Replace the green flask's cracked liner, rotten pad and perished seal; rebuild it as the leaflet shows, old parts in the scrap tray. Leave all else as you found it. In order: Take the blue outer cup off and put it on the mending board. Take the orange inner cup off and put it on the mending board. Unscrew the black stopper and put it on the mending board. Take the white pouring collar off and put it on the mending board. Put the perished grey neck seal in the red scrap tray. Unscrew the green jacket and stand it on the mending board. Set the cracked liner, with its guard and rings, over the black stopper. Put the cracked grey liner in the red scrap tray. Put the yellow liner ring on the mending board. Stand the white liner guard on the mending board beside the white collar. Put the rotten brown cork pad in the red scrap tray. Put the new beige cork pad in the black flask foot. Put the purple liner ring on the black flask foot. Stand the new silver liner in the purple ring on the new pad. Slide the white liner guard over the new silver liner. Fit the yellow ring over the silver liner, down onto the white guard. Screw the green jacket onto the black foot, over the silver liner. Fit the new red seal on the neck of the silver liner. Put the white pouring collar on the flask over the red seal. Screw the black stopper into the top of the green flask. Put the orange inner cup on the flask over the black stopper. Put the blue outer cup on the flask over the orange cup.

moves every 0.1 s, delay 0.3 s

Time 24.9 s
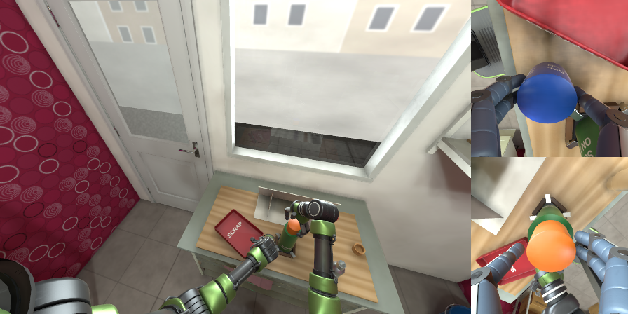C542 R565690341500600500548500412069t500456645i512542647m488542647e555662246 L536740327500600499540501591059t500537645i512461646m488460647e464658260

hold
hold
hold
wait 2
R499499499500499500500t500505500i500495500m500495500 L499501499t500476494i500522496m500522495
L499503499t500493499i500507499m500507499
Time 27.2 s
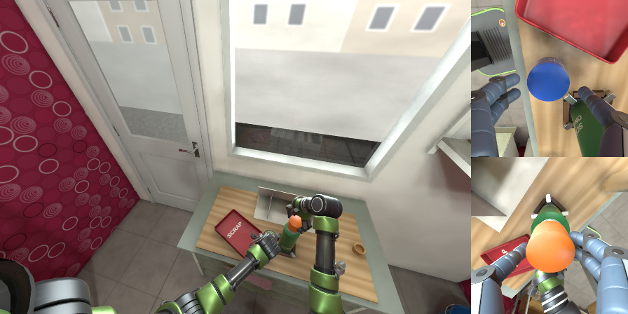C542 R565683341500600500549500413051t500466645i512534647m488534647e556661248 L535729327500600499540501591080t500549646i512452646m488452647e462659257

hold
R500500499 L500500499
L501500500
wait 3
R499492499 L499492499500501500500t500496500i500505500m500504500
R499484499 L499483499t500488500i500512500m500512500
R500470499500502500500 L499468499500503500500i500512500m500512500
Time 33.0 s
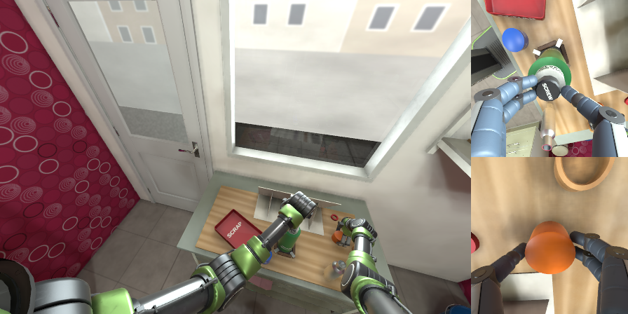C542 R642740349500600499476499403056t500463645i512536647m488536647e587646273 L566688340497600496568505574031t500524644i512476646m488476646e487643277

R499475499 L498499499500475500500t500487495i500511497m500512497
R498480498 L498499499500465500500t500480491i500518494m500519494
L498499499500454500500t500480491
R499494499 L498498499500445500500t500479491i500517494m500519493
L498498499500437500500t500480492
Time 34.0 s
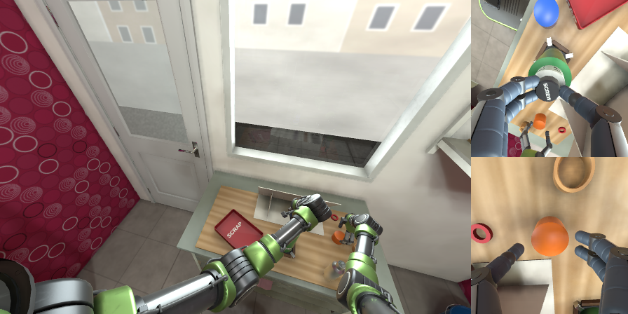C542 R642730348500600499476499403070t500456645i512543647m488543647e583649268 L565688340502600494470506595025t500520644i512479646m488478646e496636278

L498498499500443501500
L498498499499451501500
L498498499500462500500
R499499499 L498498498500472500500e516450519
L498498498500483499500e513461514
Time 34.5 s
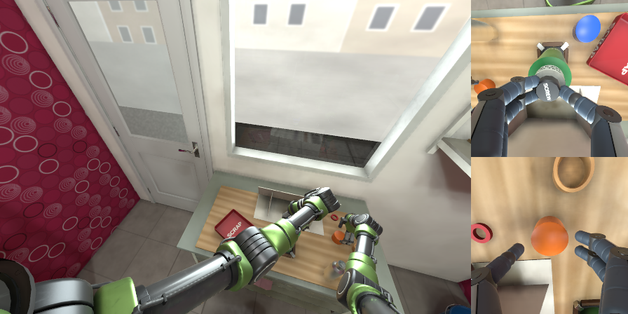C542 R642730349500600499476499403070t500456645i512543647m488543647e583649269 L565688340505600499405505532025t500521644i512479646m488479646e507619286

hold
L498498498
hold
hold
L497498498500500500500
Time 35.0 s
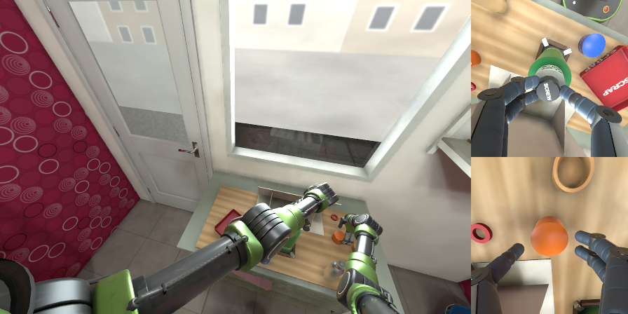C542 R642730349500600499476499403070t500456645i512543647m488543647e583649269 L565688340504600501400504499025t500521644i512479645m488479646e513602293

hold
hold
hold
L497498498500500500500
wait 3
L498498498499501499500t500485495i500512497m500513496
L499498498499501498500t500496499i500504499m500504499
Lt500501500i500499500m500499500
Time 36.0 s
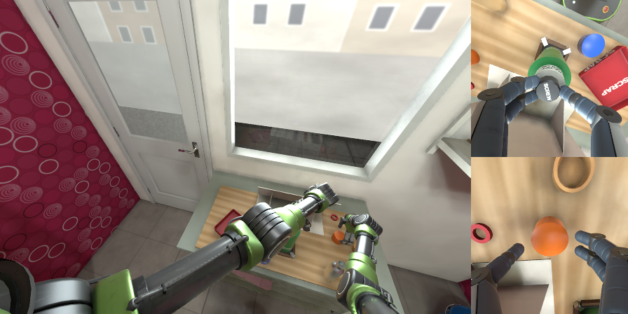C542 R641731348500600499476499403070t500456645i512543647m488543647e583649269 L564688340504600501400504499025t500521644i512479645m488479646e513601292

L499498498499502498500t500502500i500498500m500498500e497510498
L499499498499511499500t500503500i500496500m500496500
L498499498500523499500t500503500i500495500m500495500
L498499498500540500500t500505500i500495500m500494500
L497499498500553500500t500505500
L498499498500562500500i500497500
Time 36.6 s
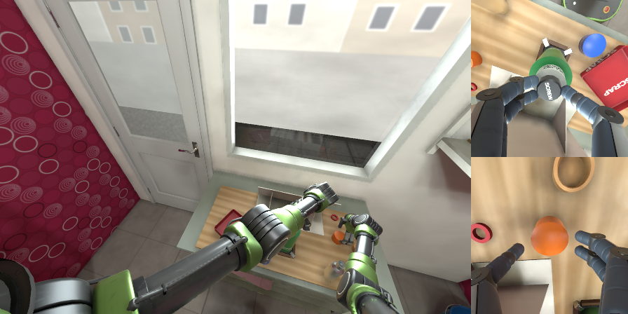C542 R642731348500600499476499403070t500456645i512543647m488543647e583649268 L565688340505600500400505502031t500525645i512477646m488477646e512604292

L498499499501565500500i500498501
L498499499501566500500t500500501
L499499499501566500500
L499499499501566500500
L499499499501566500500
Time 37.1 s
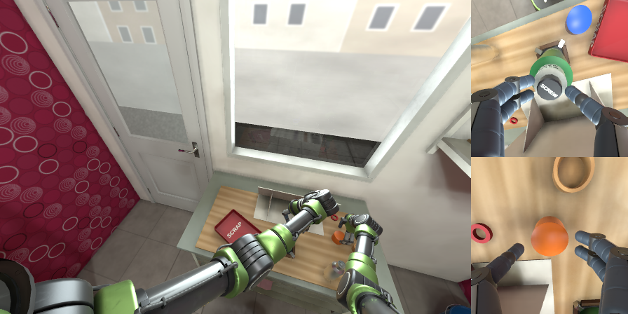C542 R642731348500600499476499403070t500456645i512543647m488543647e583649268 L565688340504600495428506569042t500531645i512471646m488471646e503627282

L499499499501566500500
L499499499501564499500
L499499500500555499500
L499499500500543499500
L499499500501526499500
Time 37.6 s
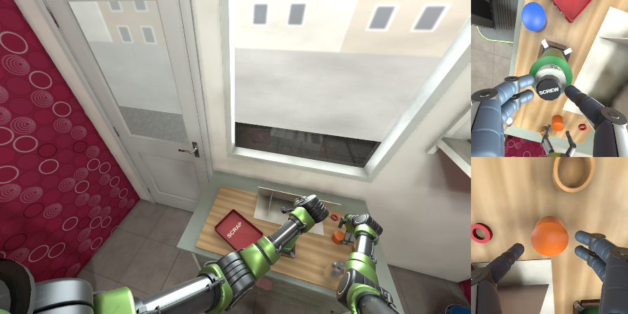C542 R642731348500600499476499403070t500456645i512543647m488543647e583649269 L565688340498600494518506598042t500530646i512471647m488471646e492640276

hold
hold
hold
hold
hold
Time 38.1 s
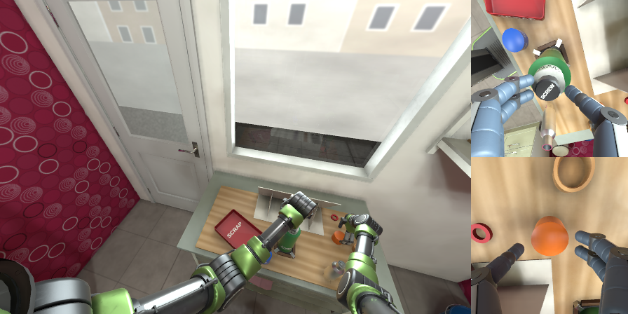C542 R642731348500600499476499403070t500456645i512543647m488543647e583649268 L566688340497600496569505573042t500530646i512471647m488471646e487643276

hold
hold
hold
L498498498
hold
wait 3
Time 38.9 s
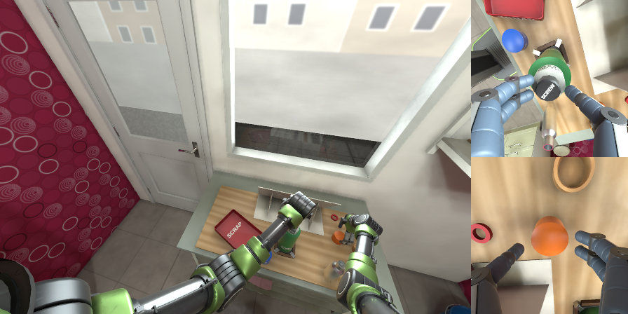C542 R642731348500600499476499403070t500456645i512543647m488543647e583649268 L565688340497600497569505572042t500530646i512471647m488471646e487643276

Lt500494500i500505500m500508501
Lm500510501
Lt500494500i500505500m500505500
Lt500494500i500505500m500505500
Lt500499500i500505500m500501500
L499499499500498500500t500497499i500502499m500504499
L499499499500489500500t500492497i500505498m500508497
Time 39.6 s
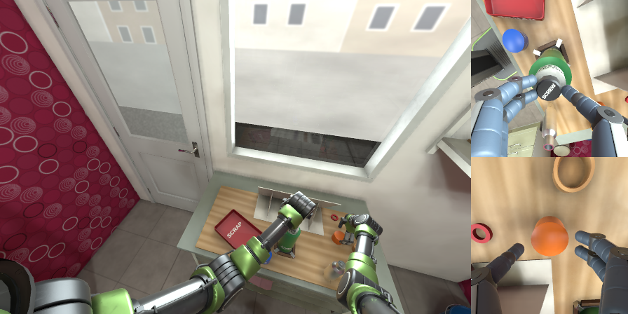C542 R642731348500600499476499403070t500456645i512543647m488543647e583649268 L565688340497600497569505572032t500525646i512475647m488478647e487643276

L498499500500477500500t500486495i500508497m500512496
L498499499499460500500t500485495i500509497m500512496
L498499499500446500500i500509497m500512496
L498499499500436500500
L498498499501433501500m500513496
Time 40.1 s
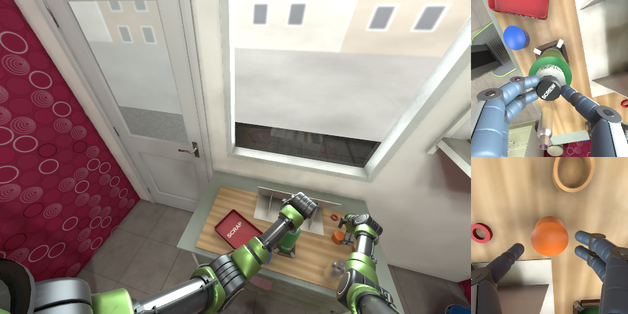C542 R642731348500600499476499403070t500456645i512543647m488543647e583649268 L565688340497600496560505580028t500523645i512478646m488478647e488643276

L498498499501432500500
L497498499501432500500
L497498499500432500500
L498498498500432501500
L498498498500432501500
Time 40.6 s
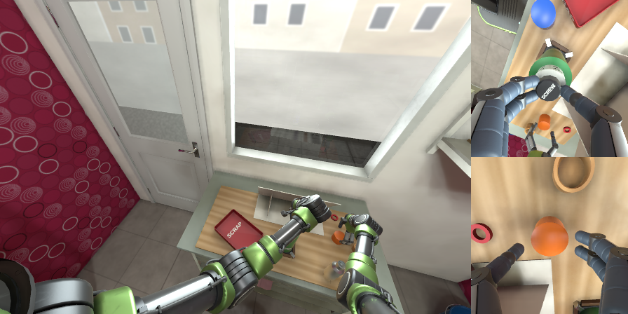C542 R642731348500600499476499403070t500456645i512543647m488543647e583649269 L565688340501600494477506597027t500522645i512478646m488479647e496636278

L498498498500434501500
L497498498500447500500
L497498498500461500500
L496498498500473500500e517443520
L496498497500484500500e515449516
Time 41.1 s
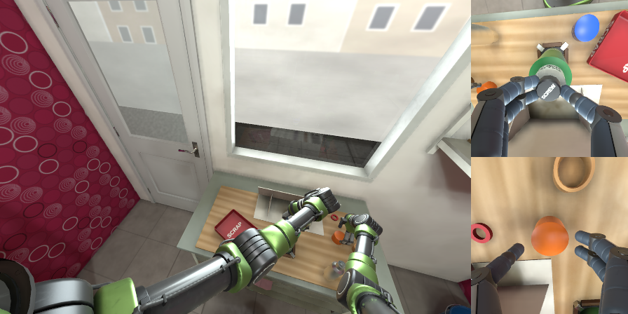C542 R642731348500600499476499403070t500456645i512543647m488543647e583649268 L565688340505600498406506533027t500522645i512478646m488479647e508618286

L496498497500492500500e509466509
Le502489502
hold
hold
hold
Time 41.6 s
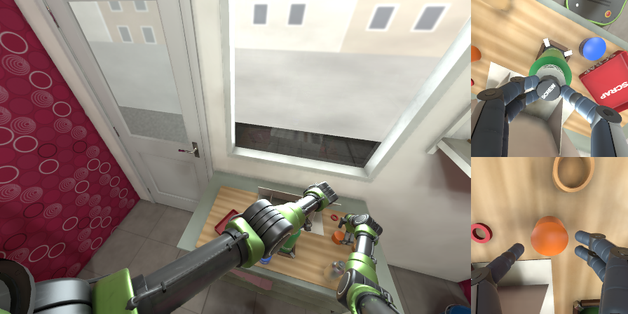C542 R642731348500600499476499403070t500456645i512543647m488543647e583649268 L565688340505600501400505493027t500522645i512478646m488479647e514598293

hold
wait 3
Lt500493498i500505499m500506498e496513498
Lt500500501i500501500m500501500e494521496
Lt500502500i500498500m500498500
L496498497500502500500t500502500i500497500m500497500
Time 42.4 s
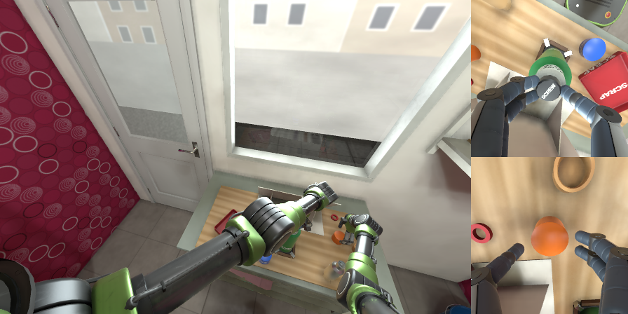C542 R642730348500600499476499403070t500456645i512543647m488543647e583649268 L565688340505600500400505493027t500522645i512478646m488479647e514597294

L497499497500511500500t500503499i500496500m500496500
L497499498500523500500t500505500i500494500m500493500
L497500498500541499500t500505500i500496500
L497500499500555499500i500497500
L497500499501564500500
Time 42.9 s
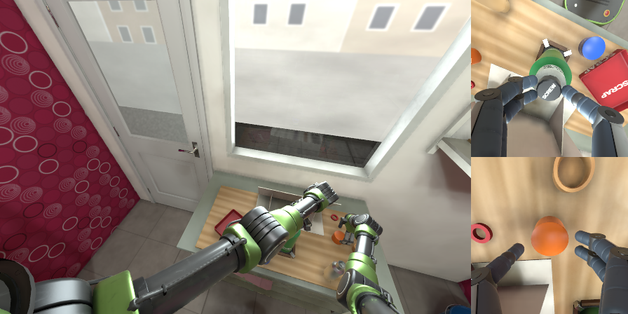C542 R642730348500600499476499403070t500456645i512543647m488543647e583649268 L565687340505600500400505500034t500526645i512475646m488476647e512605292

L498498500501567500500
L498498499501567500500
L499499499501568500500
L499499499501568500500
L499499499501568500500
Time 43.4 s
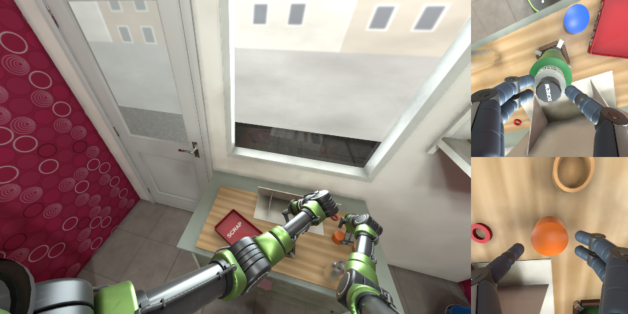C542 R642730348500600499476499403070t500456645i512543647m488543647e583649268 L565688340504600495432506573042t500530645i512471646m488470647e503627282

L499499499501567500500
L499499500501566499500
L500499500501556499500
L500499500501544499500
L499499500501527499500
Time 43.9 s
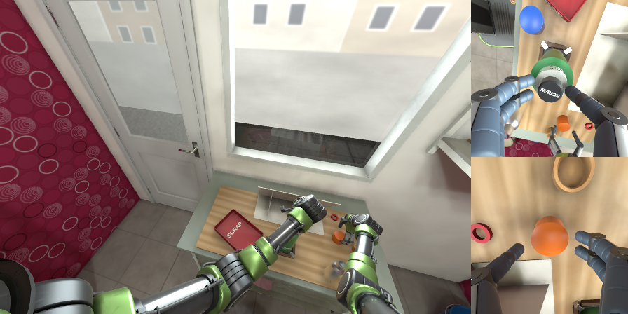C542 R642730348500600499476499403070t500456645i512543647m488543647e583649269 L565688340498600494525506597042t500530645i512471646m488470647e492640276

L499499499
hold
hold
hold
hold
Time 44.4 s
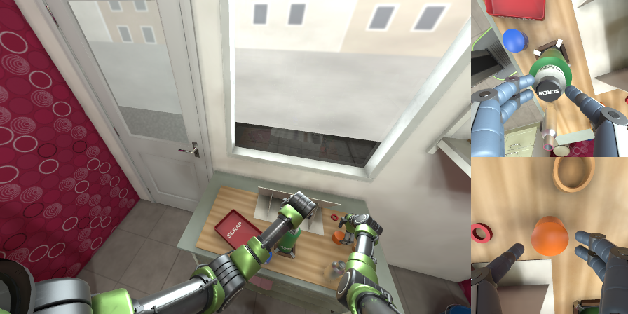C542 R642730348500600499476499403070t500456645i512543647m488543647e583649268 L565688340497600497569505572042t500530645i512471646m488470647e487643276

hold
hold
L499500499
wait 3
Lt500496500i500503500m500505500
Lt500490500i500509500
Lt500495500i500506500m500505500
Lt500495500m500505500
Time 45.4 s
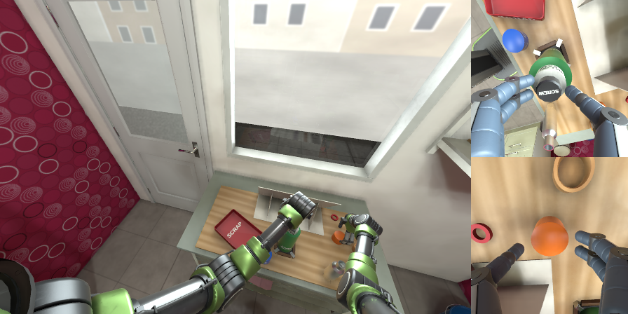C542 R642730348500600499476499403070t500456645i512543647m488543647e583649268 L565688340497600496569505572042t500530645i512471646m488470647e487643276

Lt500501500i500504500m500505500
L499499499500498500500t500498499i500501500m500502499
L499499499500489500500t500493498i500504499m500503499
L498499500500476500500t500490497i500505498m500504498
L498498499500459500500t500490497i500506498m500506498
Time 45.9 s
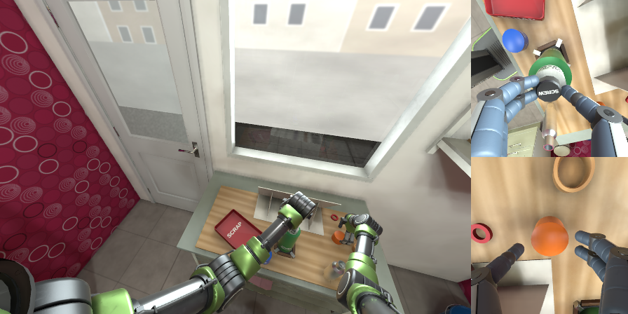C542 R642730348500600499476499403070t500456645i512543647m488543647e583649268 L565688340497600496569505572030t500524646i512478646m488478647e487643276

L498498499500445500500i500507498
L498498499500436500500t500490497i500508498m500507498
L498498499500433500500
L498498499501432500500t500489497i500509498m500508498
L498498499501432501500t500488496i500510497m500509497
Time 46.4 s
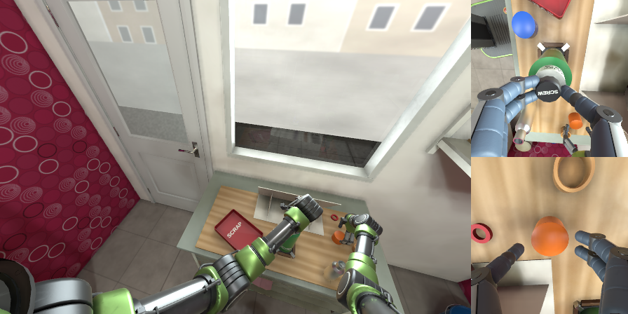C542 R642730348500600499476499403070t500456645i512543647m488543647e583649268 L565688340499600494525506597027t500522645i512478646m488478646e490641276

L498498499501431501500t500487496i500511497m500510497
L498498498500431500500
L498498498500432500500
L497498498500434500500
L497498498500443501500
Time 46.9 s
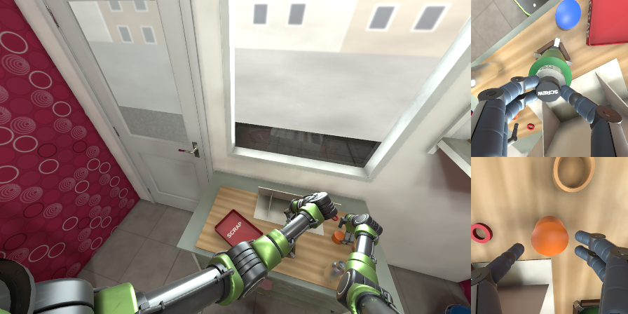C542 R642730348500600499476499403070t500456645i512543647m488543647e583649268 L565688340504600496432506573026t500522645i512479646m488479646e501630280

L496497497500455501500
L495497496500472501500
hold
hold
hold
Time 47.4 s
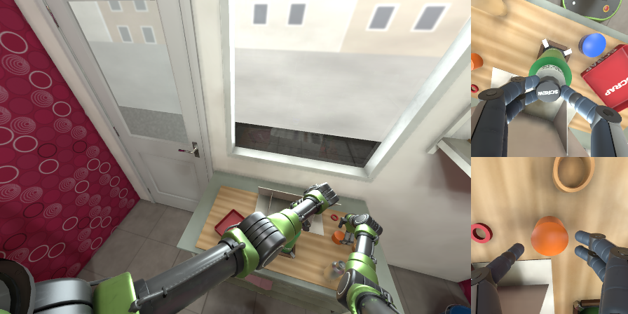C542 R642730348500600499476499403070t500456645i512543647m488543647e583649268 L565688340505600500400505498026t500522645i512479646m488479646e511609290

hold
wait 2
L497498498t500494498i500505498m500504499
Lt500499500i500501500m500501500e503488503
L498498498t500502500i500498500m500498500
L498498498500502499500t500503500i500497500m500497500
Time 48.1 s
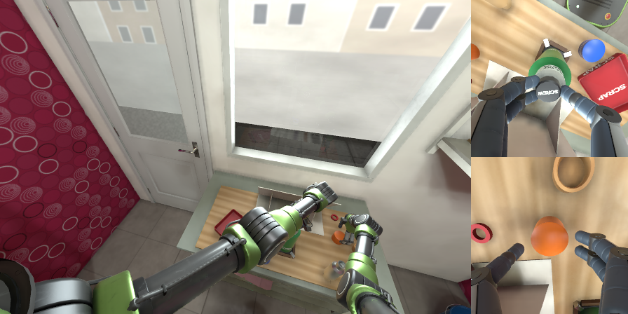C542 R642730348500600499476499403070t500456645i512543647m488543647e583649268 L564688339505600500401505491026t500522645i512479646m488479646e512605292

L498498499500511500500t500503500i500496500m500496500e495513495
L498499499500524500500t500505500i500494500m500495500
L497499498500541500500t500506500m500495500
L497499498500555500500
L497499498501564500500t500502500
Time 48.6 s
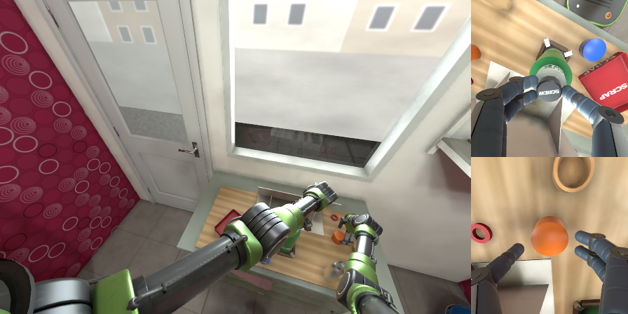C542 R642731348500600499476499403070t500456645i512543647m488543647e583649268 L565688340505600500400505494032t500525645i512476646m488476646e512603292

L498499499501567500500
L498498500501568500500
L499498500501569500500
L499499500501569500500
L499499499501568500500
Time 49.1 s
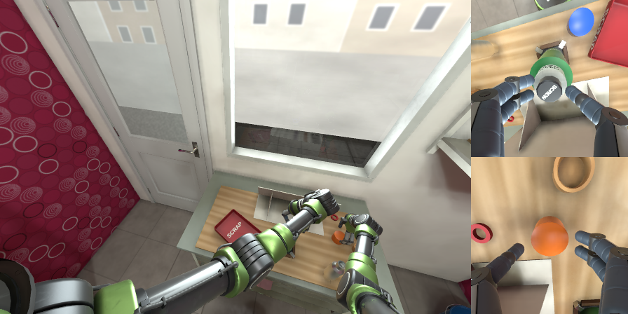C542 R642730348500600499476499403070t500456645i512543647m488543647e583649268 L565688340504600496424506565043t500531645i512471646m488471646e503626282

L499499499501568500500
L499499499501566499500
L499499499501557499500
L499499499501544499500
L499499500501527499500
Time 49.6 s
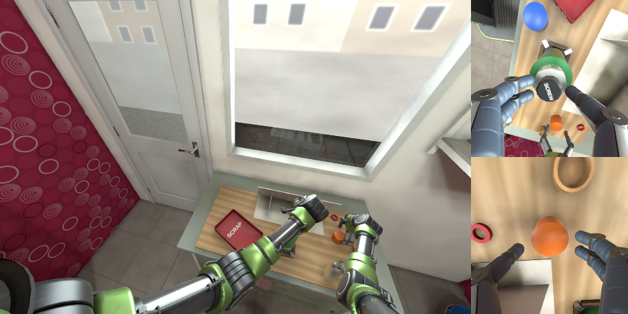C542 R642730348500600499476499403070t500456645i512543647m488543647e583649268 L565688340499600494515506599042t500531645i512471646m488471646e492640276

hold
L499499499500504500500
hold
hold
Lt500496500i500504500m500503500
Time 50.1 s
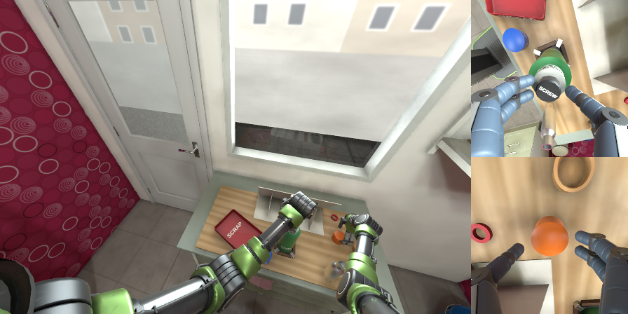C542 R642730348500600499476499403070t500456645i512543647m488543647e583649268 L565688340497600496568505573042t500531645i512471646m488471646e487643276

Lt500493500i500506500m500506500
Lt500496500i500503500m500502500
Li500502500m500502500
Lt500496500i500504500m500504500
L498499499500498500500
